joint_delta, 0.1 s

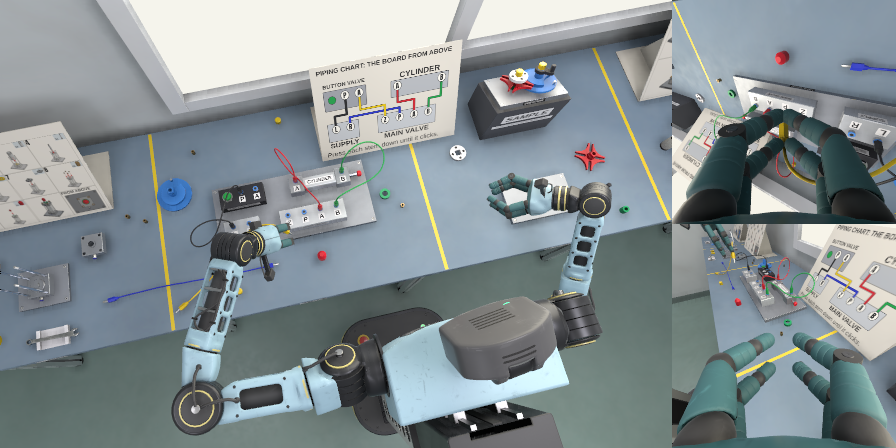R joints -3 25 31 129 91 -97 47, 399 -237 211, 40 79 -46, 89 -45 0, 18, tips 19 -17 131, 19 17 132, -19 17 131, -19 -17 131. L joints 45 97 -43 120 113 -65 -67, 419 310 188, 25 -43 -87, 3 90 -44, 0, tips 19 5 131, 19 -6 131, -19 -8 131, -19 9 132. Torso joints 670. Base. Camera 112 247 1302, 27 -7 -96, -22 -97 0

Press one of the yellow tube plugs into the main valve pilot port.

R500500500500500500500501t500500500i500500500m500500500r500499500 L500409518448408452310500t500492497i500513494m500512495r500486493 B500500500
